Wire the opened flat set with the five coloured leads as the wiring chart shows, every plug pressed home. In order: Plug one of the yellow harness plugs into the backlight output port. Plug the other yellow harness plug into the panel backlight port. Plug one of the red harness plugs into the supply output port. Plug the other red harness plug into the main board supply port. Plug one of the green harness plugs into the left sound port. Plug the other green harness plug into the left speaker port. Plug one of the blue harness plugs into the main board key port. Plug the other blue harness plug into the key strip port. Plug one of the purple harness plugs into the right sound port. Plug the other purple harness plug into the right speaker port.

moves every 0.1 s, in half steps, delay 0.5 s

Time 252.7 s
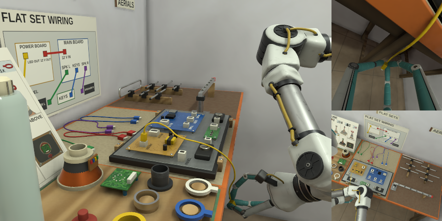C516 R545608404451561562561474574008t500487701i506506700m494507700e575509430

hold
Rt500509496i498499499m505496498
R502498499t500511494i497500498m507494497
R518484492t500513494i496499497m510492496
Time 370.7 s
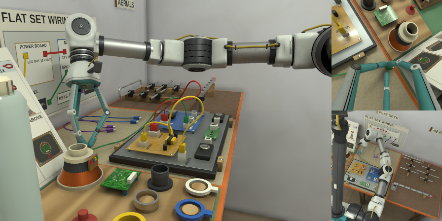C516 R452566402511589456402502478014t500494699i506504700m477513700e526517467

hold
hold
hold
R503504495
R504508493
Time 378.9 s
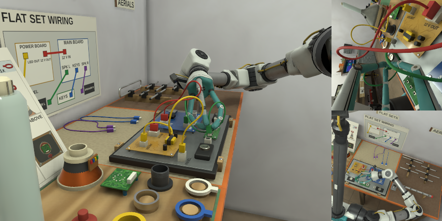C516 R525556410500542409527588540007t500494700i505506699m484505705e594546529

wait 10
R500502498
R500506498
hold
hold
hold
hold
hold
hold
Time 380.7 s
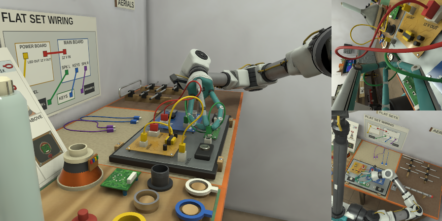C516 R525556410500542409527588540007t500494700i505506699m484505705e594547529

hold
hold
hold
hold
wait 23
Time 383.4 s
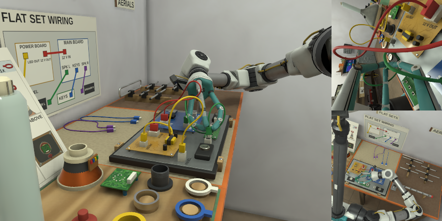C516 R525557410500542409527588540007t500495700i505506699m484505705e594547529

hold
hold
hold
hold
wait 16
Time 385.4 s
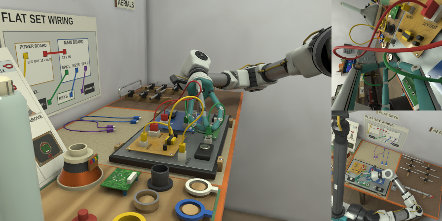C516 R525557410500542409527588540007t500495700i505506699m484505705e594547529

hold
hold
hold
hold
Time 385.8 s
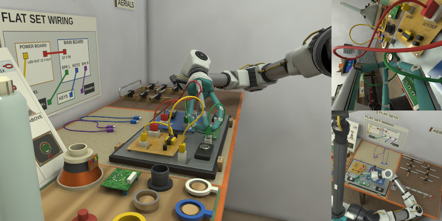C516 R525557410500542409527588540007t500495700i505506699m484505705e594547529

hold
hold
hold
hold
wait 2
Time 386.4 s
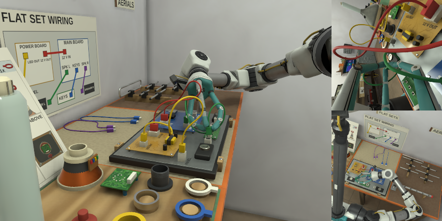C516 R525557410500542409527588540007t500495700i505506699m484505705e594547529

hold
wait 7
Re503494505
R501498496e503476511
Re502456517
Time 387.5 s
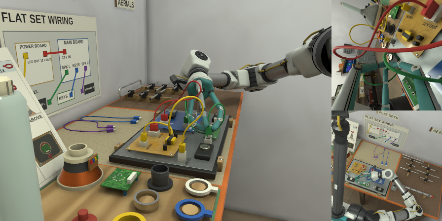C516 R525557410500542409527588540007t500495700i505506699m484505705e594547529

Re501442521
Re501436521
Re501436519
Re500436516
Re500438515
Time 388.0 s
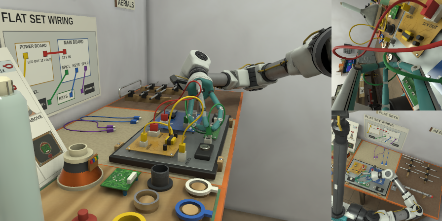C516 R525557410500541409527588540007t500495700i505506699m484505705e594546530

R500498500500502500500e499440512
Re500450510
hold
hold
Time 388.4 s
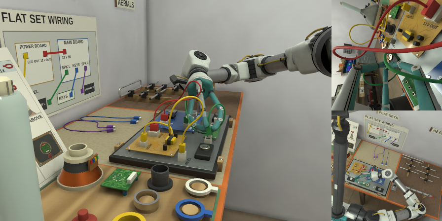C516 R525557410501541409527588540007t500495700i505506699m484505705e593536533

hold
hold
hold
hold
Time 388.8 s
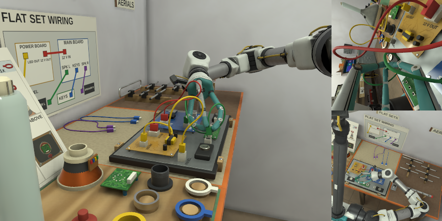C516 R525557410500541409527588540007t500495700i505506699m484505705e593526535

hold
hold
hold
hold
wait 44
